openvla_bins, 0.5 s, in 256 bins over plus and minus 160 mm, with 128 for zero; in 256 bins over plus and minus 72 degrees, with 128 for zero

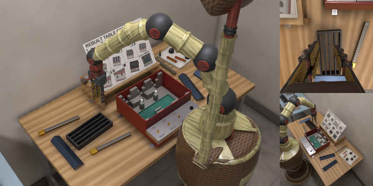R -215 24 1830, 0 71 70, 69 51 -51, 35. Base. Camera 1503, 0 -71 -70

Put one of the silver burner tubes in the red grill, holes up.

128 128 128 128 128 128 68 140 232 128
